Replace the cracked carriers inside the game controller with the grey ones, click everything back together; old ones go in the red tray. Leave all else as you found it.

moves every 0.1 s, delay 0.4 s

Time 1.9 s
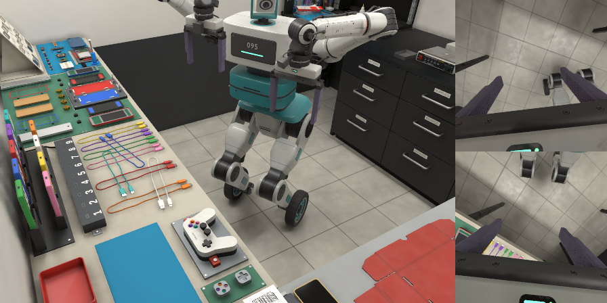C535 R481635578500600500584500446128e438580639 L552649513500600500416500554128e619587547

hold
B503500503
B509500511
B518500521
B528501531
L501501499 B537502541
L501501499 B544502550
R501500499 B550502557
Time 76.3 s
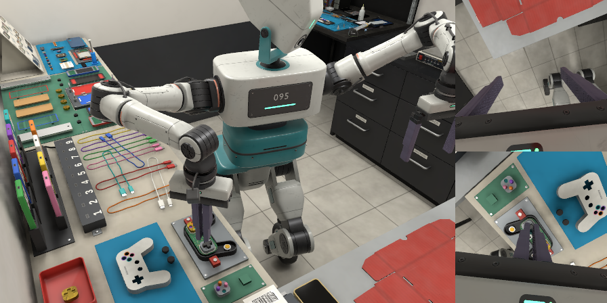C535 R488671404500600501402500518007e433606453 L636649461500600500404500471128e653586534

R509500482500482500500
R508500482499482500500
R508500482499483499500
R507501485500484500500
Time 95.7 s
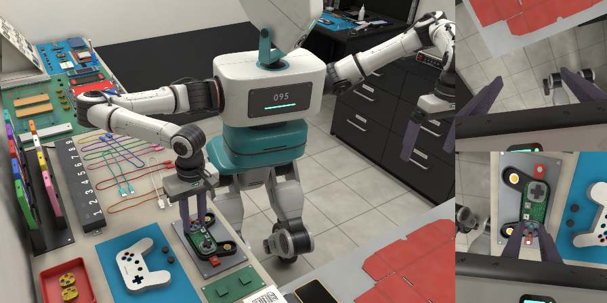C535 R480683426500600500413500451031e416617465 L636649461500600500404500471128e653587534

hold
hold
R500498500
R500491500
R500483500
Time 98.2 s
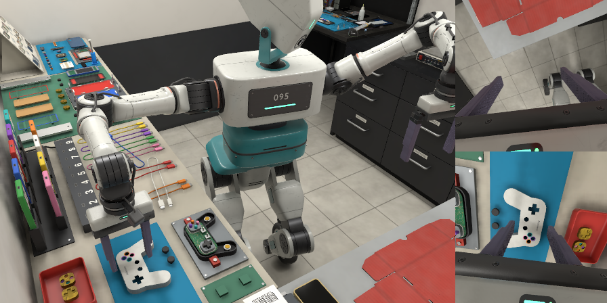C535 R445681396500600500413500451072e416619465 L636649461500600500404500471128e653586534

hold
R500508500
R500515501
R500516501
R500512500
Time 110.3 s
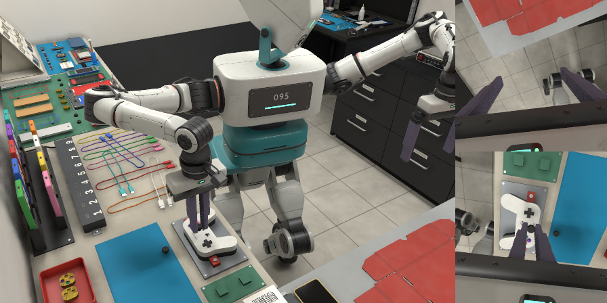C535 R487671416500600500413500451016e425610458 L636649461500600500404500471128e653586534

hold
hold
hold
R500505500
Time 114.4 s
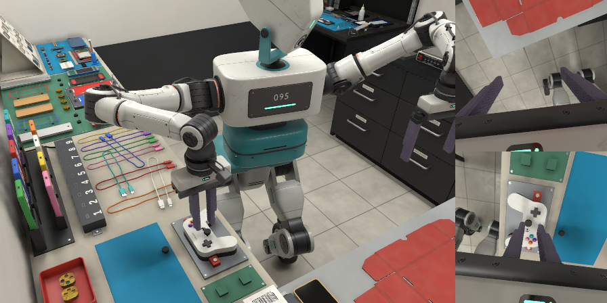C535 R484670416500600500413500451027e422611460 L636649461500600500404500471128e653587534

R478512494500500501500
R488520497
R495523499
R499521500
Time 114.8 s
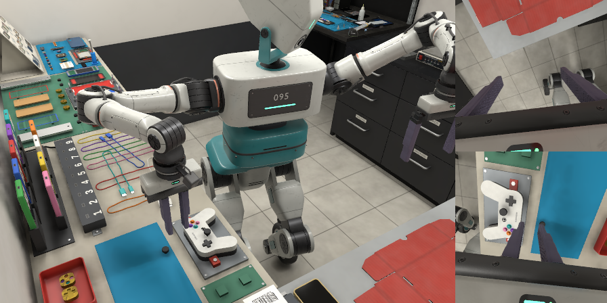C535 R469670412501600500413501450030e417614465 L636649461500600500404500471128e653587534

R500515500
R500507500
hold
hold
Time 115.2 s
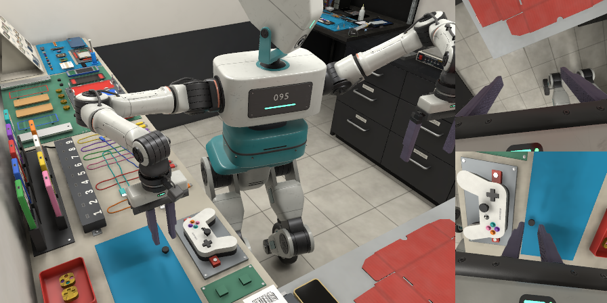C535 R462679411500600500413500451030e414619467 L636649461500600500404500471128e653587534

R500506500
R500513500
R500514500
R500511500
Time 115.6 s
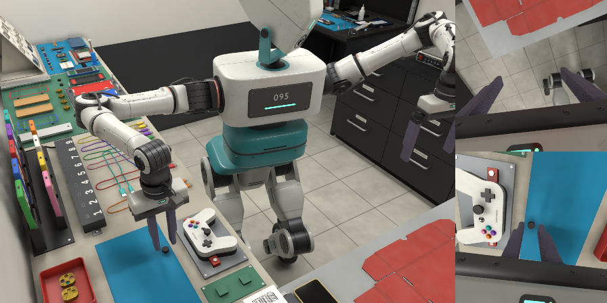C535 R463682411500600500413500450030e414620467 L636649461500600500404500471128e653586534

hold
R500501500
R500500500500500500470
hold
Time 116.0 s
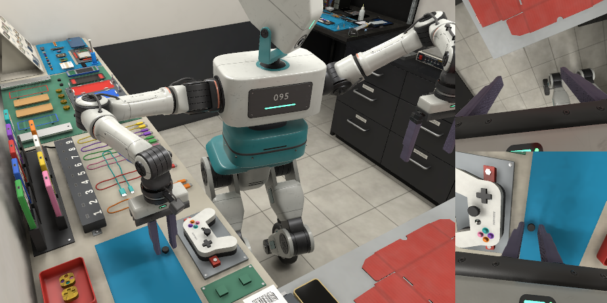C535 R462687411500600500413500450030e414621467 L636649461500600500404500471128e653586534

hold
hold
hold
hold
hold
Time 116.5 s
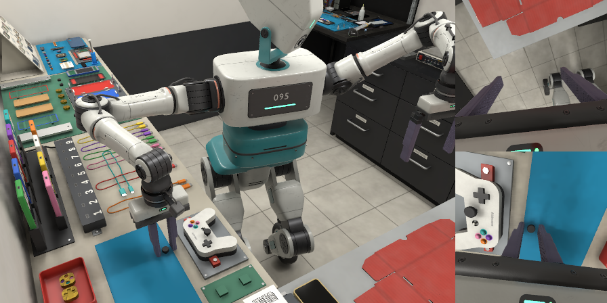C535 R462688411500600500413500451028e413621467 L636649461500600500404500471128e653586534

hold
R500492500
R500484500
R500476500
R500473500e502490500
R500472500
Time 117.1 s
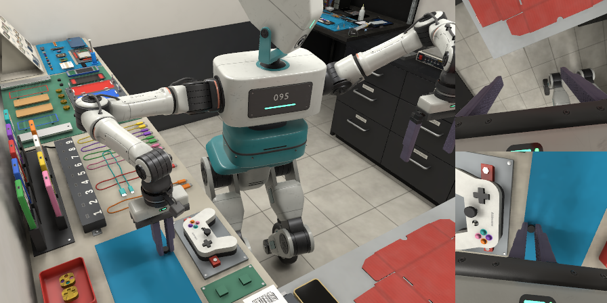C535 R462687411500600500413500451016e413621468 L636649461500600500404500471128e653586534

R501474501
R506481503
R512489505
R521496510
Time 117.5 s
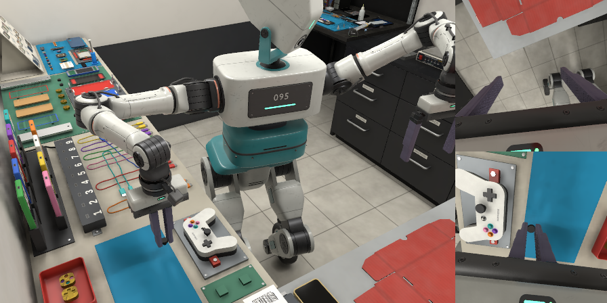C535 R462676411500600500413500451016e414617467 L636649461500600500404500471128e653587534

R530499514
R536500517
R537501518e511489491
R529503515
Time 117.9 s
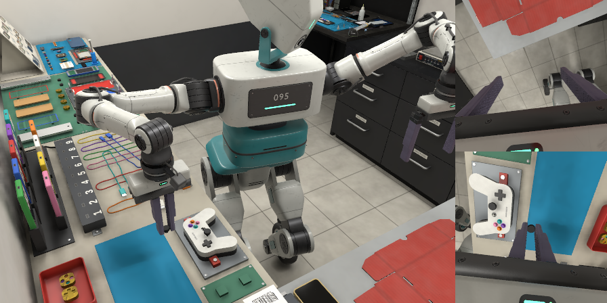C535 R466669412500600500413500451016e416615466 L636649461500600500404500471128e653586534

R520504510
R512508506
R506511503
R502508501
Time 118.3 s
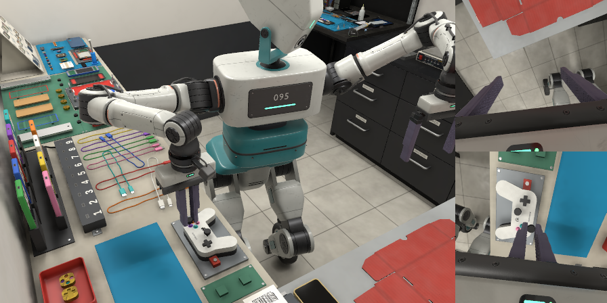C535 R481669420499600500413499451016e421611462 L636649461500600500404500471128e653586534

R500504499
hold
hold
hold
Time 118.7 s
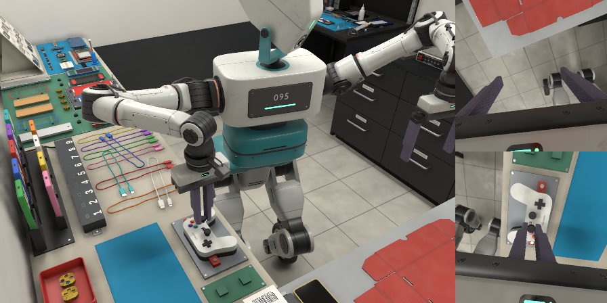C535 R486673422500600500413500450016e422611460 L636649461500600500404500471128e653587534

R499504500
R499508500
R500509500
R500506500
R500505500
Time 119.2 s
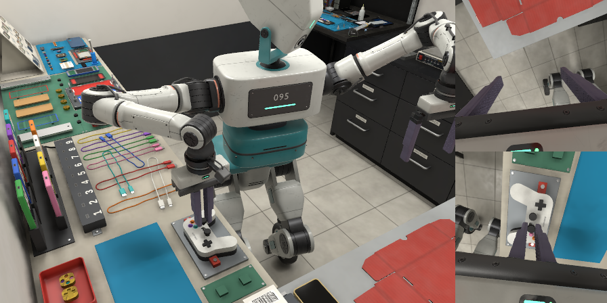C535 R486674422500600500413500451016e422612460 L636649461500600500404500471128e653587534

R500504500
R500503500
hold
hold
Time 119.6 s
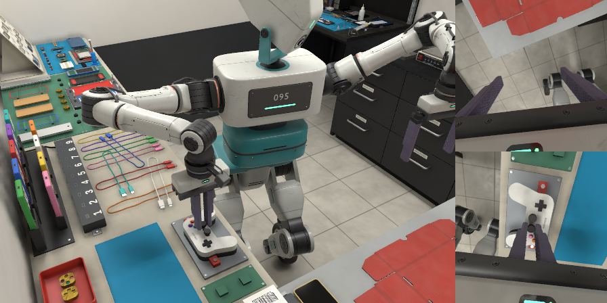C535 R486677422500600500413500451016e421613460 L636649461500600500404500471128e653587534

R500505500
R500509500
R500512500500500500500
R500516500
hold
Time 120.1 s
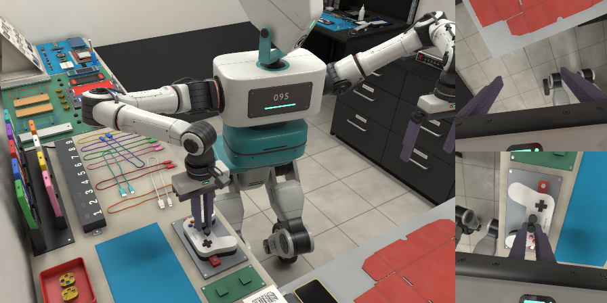C535 R486678422500600500413500450016e421613460 L636649461500600500404500471128e653586534

hold
hold
R500511500
R500506500
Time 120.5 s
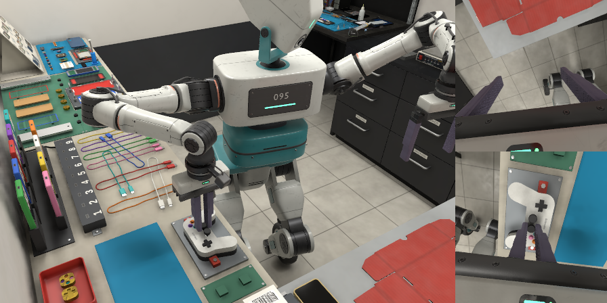C535 R486678422500600499413499450016e421613460 L636649462500600500404500471128e653586534

R500502500
R500498500
R500497500
hold
hold
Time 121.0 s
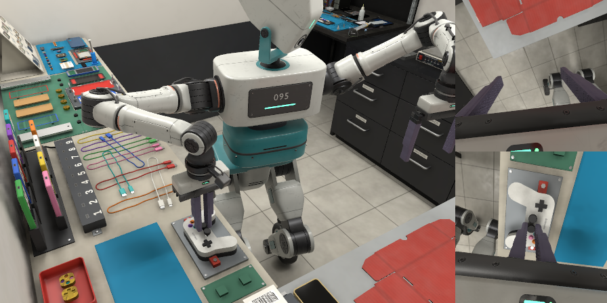C535 R486678422500600500413500450016e421614460 L636649461500600500404500471128e653587534

R500497500500500500511
hold
hold
hold
hold
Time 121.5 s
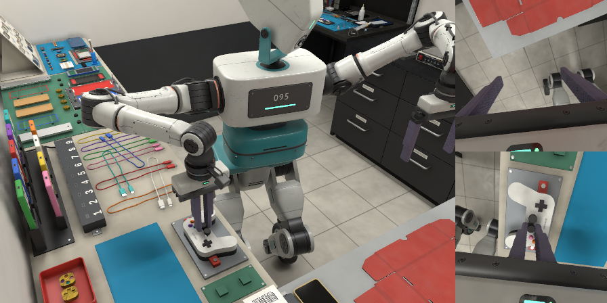C535 R486678422500600500413500450016e421614460 L636649461500600500404500471128e653587534

hold
R500495500
R500484500
R502470503e503487502
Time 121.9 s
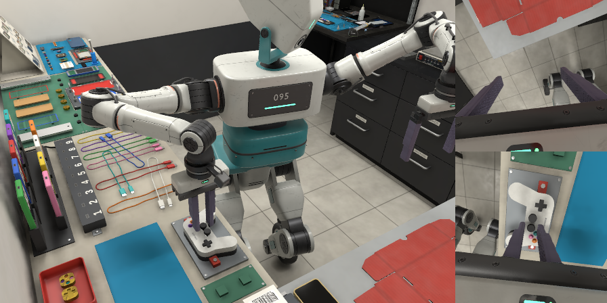C535 R486677422500600500413500451027e421613460 L636649461500600500404500471128e653586534

R504459510e504482503
R506454517500500500540e504482504
R508456522500500500540e505483504
R508465522500500500540e505485503
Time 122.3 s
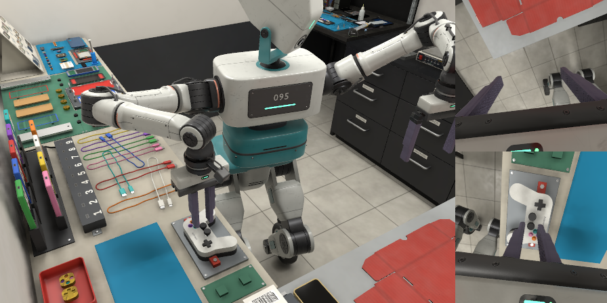C535 R486670422500600500413500450027e422611461 L636649461500600500404500471128e653586534

R506475517501500500538
R503485510
R502494504
hold
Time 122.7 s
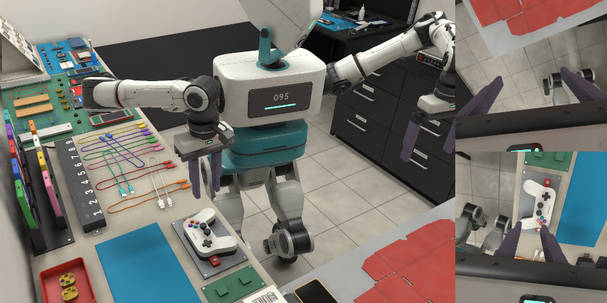C535 R489651431500600499413500451064e423603463 L636649461500600500404500471128e653586534

R500501500
hold
hold
hold
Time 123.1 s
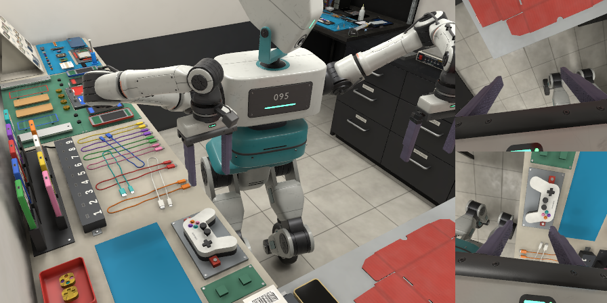C535 R490647434500600500413500451080e424601463 L636649461500600500404500471128e653586534

hold
hold
hold
hold
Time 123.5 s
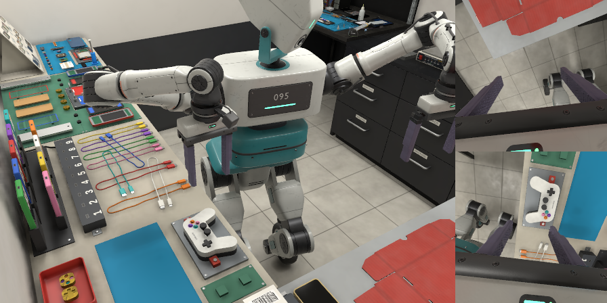C535 R490647434500600500413500451080e424601463 L636649461500600500404500471128e653586534

hold
hold
hold
hold
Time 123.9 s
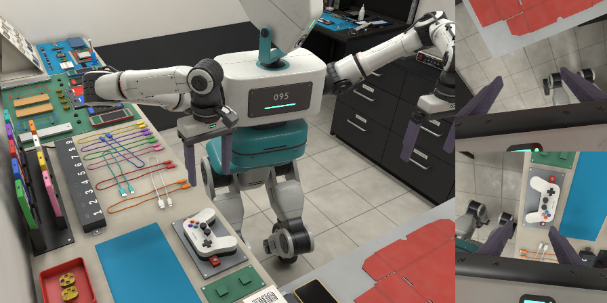C535 R490647434500600500413500451080e424601463 L636649461500600500404500471128e653586534

done
